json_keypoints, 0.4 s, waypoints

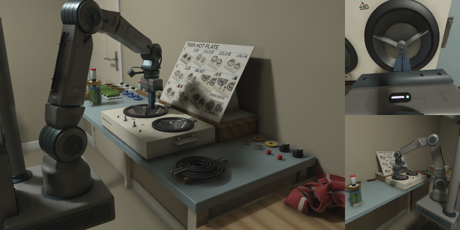R 454 171 85, -2 -1 -100, -3 100 -1, 1. Base. Camera -83 -899 412, 49 82 -29, 86 -51 0
{"arm": {"points": [456.1, 172.2, 205.5, 454.4, 160.4, 85.6, 453.8, 181.8, 85.4]}, "base": [0.0, 0.0, 0.000]}

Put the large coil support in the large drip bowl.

{"arm": {"points": [455.6, 172.3, 199.0, 454.0, 161.2, 79.1, 453.3, 181.4, 79.0]}}
